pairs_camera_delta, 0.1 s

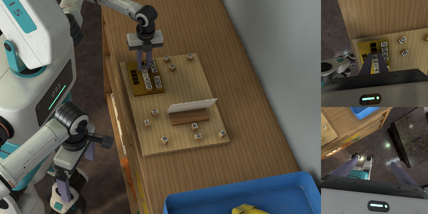R -220 185 1366, -7 62 78, -37 71 -60, 128. L -66 -159 1991, -7 62 78, 97 -14 19, 21. Base. Camera 1507, 7 -62 -78

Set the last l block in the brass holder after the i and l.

L: position x=+0 y=+2 z=+2 grip=-21 | base forward=+0 left=+0 turn_left=+0.0
